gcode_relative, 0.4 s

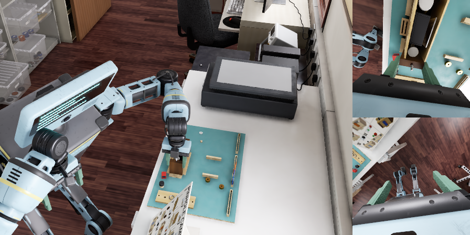R 340 -133 333, 0 0 -100, 0 -100 0, 110. L 386 363 80, 0 0 -100, 90 43 0, 55. Base. Camera 1047 -508 1257, -46 61 -65, 79 62 1

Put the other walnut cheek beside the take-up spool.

T2 G91 G1 X-0.1 Y0.1 Z-2.8 A0.0 B0.0 C0.0 S45.5
